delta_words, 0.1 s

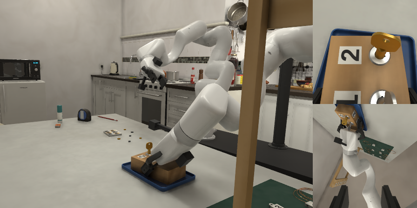R 9 67 1082, 28 43 -86, 79 40 46, 42. L 11 300 728, -48 76 44, 68 0 73, 89. Camera 325, 0 15 99, 100 -3 0

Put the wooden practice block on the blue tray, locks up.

R tipaway 0 L right 4 up 5 near 4 tipaway 0
